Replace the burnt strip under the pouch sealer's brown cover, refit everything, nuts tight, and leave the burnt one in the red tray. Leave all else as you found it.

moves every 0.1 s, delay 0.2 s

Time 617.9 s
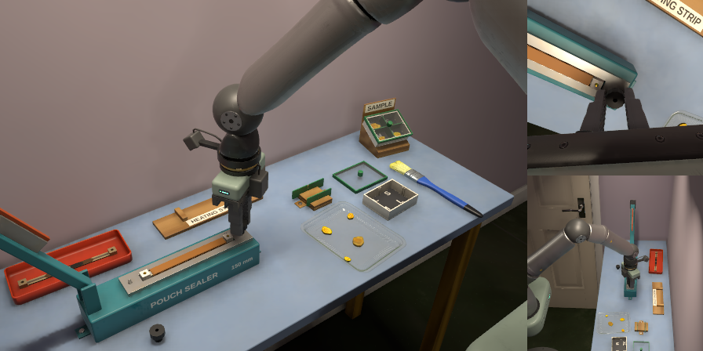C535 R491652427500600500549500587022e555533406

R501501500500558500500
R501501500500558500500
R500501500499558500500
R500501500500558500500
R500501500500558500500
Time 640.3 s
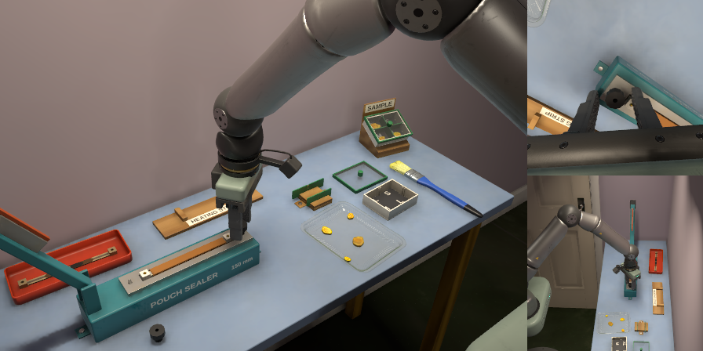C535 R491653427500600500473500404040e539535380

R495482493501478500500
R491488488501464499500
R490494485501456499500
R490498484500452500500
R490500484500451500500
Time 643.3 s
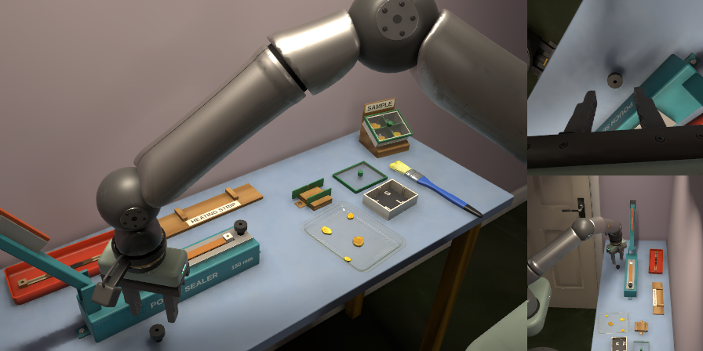C535 R460657382501600508402499519046e534550394

hold
R500500500
R500501500500500500497
R500507500500500500497
R500514501500501500495
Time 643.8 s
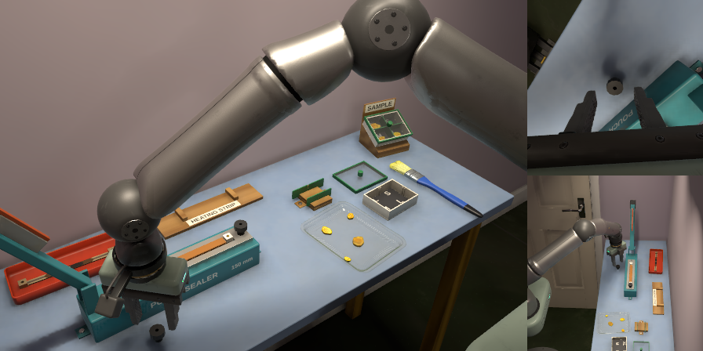C535 R460660382501600508402499517046e533552393

R500517501
R500515500500500501500
R500509500
R501503500
hold
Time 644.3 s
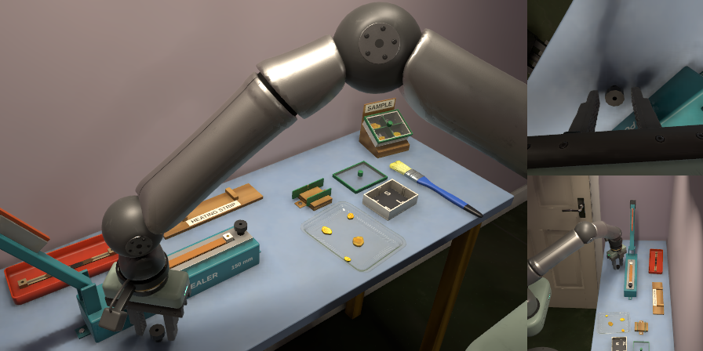C535 R460667382500600508402499518039e531556393

R500500500500500500472
hold
hold
hold
hold
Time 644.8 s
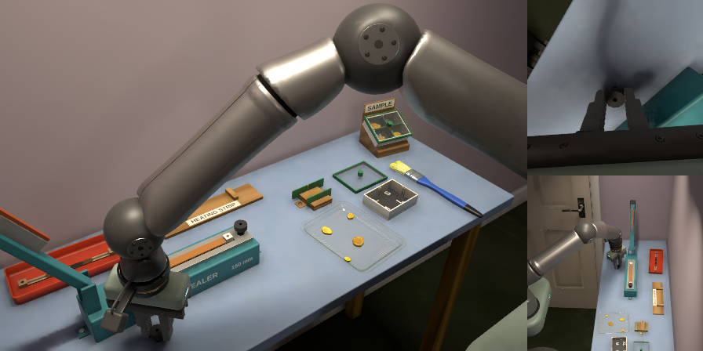C535 R460668383500600508402499518022e531556393

hold
R500491500
R500481500e506491504
R500469500
R499462502500497500500
R495461506499483499500
R490468512499469499500
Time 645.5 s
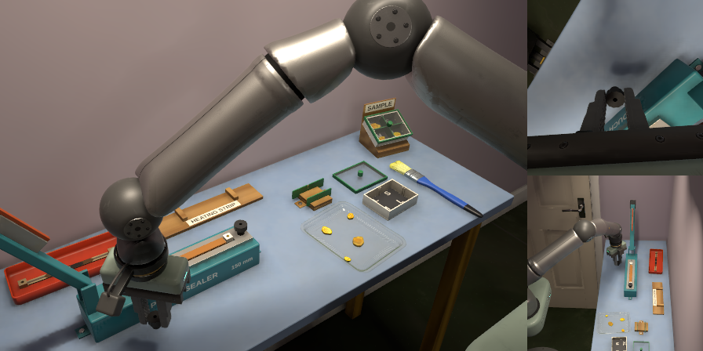C535 R460658383500600508402499517022e534552394

R486480515498460499500
R486490516499456500500
R486497518499454501500
R486499517500454501500
R486502516500456501500
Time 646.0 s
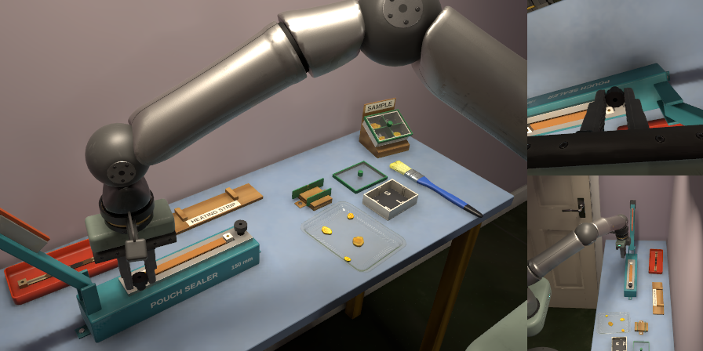C535 R454645390497600505412500453022e538551401

R487504514501460501500
R491508511501471501500
R495512506501483501500
R498509502500493501500
hold
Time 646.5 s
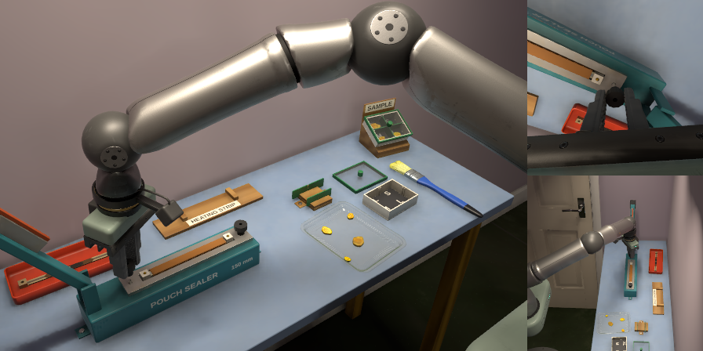C535 R448648397493600502462499407022e537560407

R500500500500500500500
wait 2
R500503500
R500506500
R500507500
R500506500
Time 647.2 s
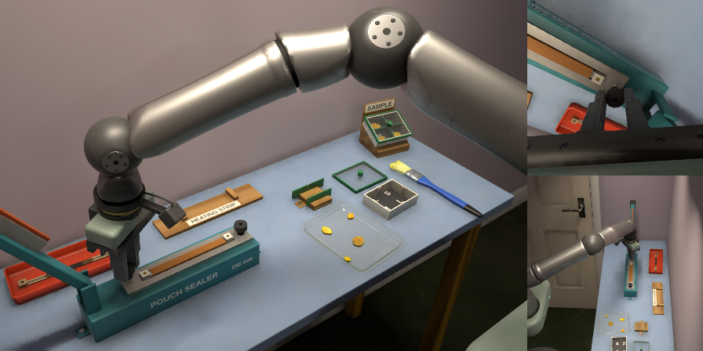C535 R447650398492600502466499406022e537562408

R500504500
hold
hold
R500501500499517500500e500501500
R500501500497536501500
